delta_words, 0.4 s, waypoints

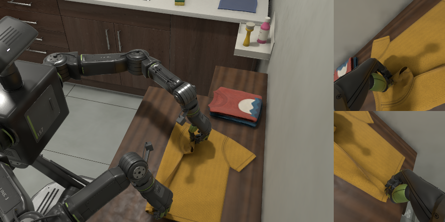R -30 899 490, -23 97 7, 94 24 -25, 0, tips 19 46 121, 22 60 126, 4 54 123, -13 56 123, -29 58 110. L 114 899 766, -24 97 7, -93 -26 25, 0, tips 14 -42 124, 19 -55 126, 5 -54 125, -13 -55 123, -29 -56 110. Base. Camera 933, 0 70 72, 100 -1 0

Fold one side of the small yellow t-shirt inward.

R right 4 near 1 tipnear 1 tipright 2 open 42t496472504i499515499m500520502r501519499l501520499 L right 4 near 1 tipnear 1 tipright 2 open 46t501525501i502478499m499477501r501479499l501477499 B500500500
